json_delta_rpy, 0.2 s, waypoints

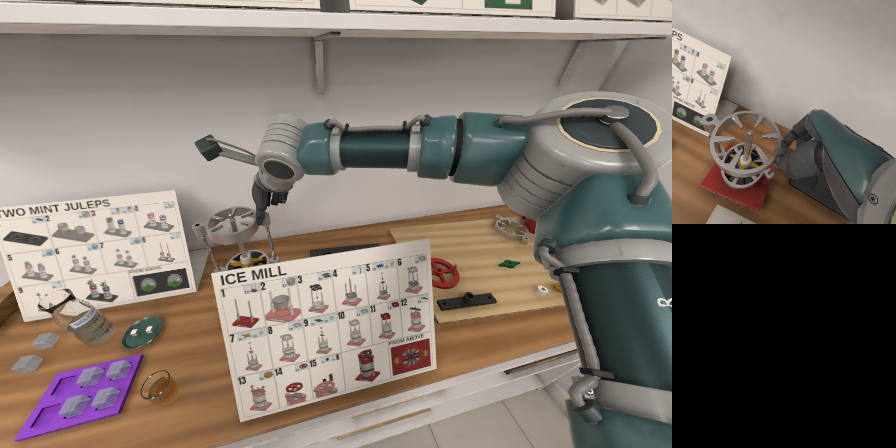R 538 192 280, -7 29 -95, 95 30 2, 0, tips 16 38 124, 16 56 125, 6 45 63, -10 43 56, -22 41 51. Base. Head 3 37. Camera 141 3 570, 79 4 -61, 5 -100 0

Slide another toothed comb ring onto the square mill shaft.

{"arm": {"position": {"x": 0.4, "y": 0.3, "z": -14.1}, "rotation": {"roll": 0.5, "pitch": 0.1, "yaw": 0.0}, "thumb": {"thumb_x": 4.1, "thumb_y": 31.8, "thumb_z": -15.3}, "index": {"index_x": 7.3, "index_y": -31.9, "index_z": -18.0}, "middle": {"middle_x": -0.1, "middle_y": 0.1, "middle_z": 0.0}, "ring": {"ring_x": -0.2, "ring_y": -0.1, "ring_z": -0.3}, "little": {"little_x": 0.6, "little_y": -0.6, "little_z": 0.1}}, "base": {"forward": 0.0, "left": 0.2, "turn_left": 0.0}, "head": {"pan": -0.1, "tilt": 0.0}}
